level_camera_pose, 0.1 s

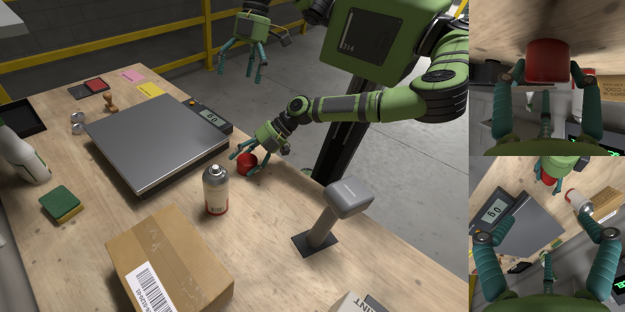R 28 309 596, -17 92 -35, 63 -17 -76, 102. L 36 534 505, -68 71 -19, 58 35 -74, 73. Camera 1470, 2 71 71, 100 -3 0
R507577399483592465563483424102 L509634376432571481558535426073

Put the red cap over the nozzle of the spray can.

L509627376432571481558535426069
